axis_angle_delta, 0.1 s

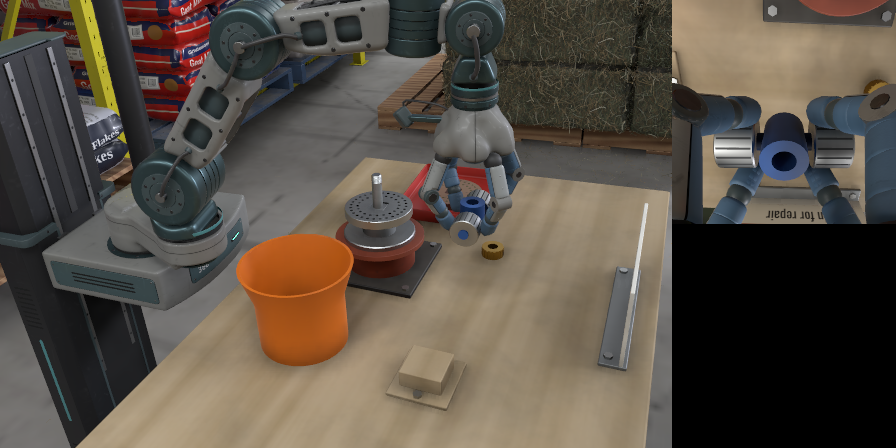R 649 -8 149, 0 0 -100, 71 70 0, 55, tips 0 -37 156, 37 0 157, 0 37 157, -37 0 157. Base. Camera 826 -833 605, -37 79 -48, 92 38 -8

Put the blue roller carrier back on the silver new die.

position: -4.0 1.5 3.6; rotation: 0.01 0.05 1.00 0.7; gripper: 4.0; thumb: 0.0 2.9 -1.3; index: -4.2 0.0 -2.3; middle: 0.0 -4.3 -2.4; ring: 4.4 0.0 -2.5
base: 0.0 0.0 0.0
